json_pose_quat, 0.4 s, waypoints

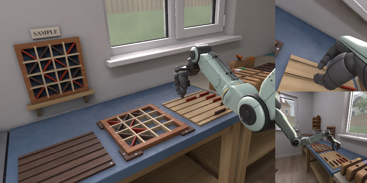R 477 -544 60, 6 -5 -100, 56 -82 8, 5, tips 20 39 148, 21 73 150, 8 53 89, -13 49 79. Base. Camera 319 378 449, 36 -86 -37, -93 -36 -9
{"arm": {"position": [0.477, -0.544, 0.060], "rotation": [0.033, 0.954, 0.296, 0.021], "gripper": 0.005, "thumb": [0.020, 0.039, 0.148], "index": [0.021, 0.073, 0.150], "middle": [0.008, 0.053, 0.089], "ring": [-0.013, 0.049, 0.079]}, "base": [0.000, 0.000, 0.000]}

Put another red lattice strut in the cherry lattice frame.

{"arm": {"position": [0.429, -0.592, 0.046], "rotation": [0.030, 0.927, 0.372, 0.024], "thumb": [0.020, 0.040, 0.148]}}
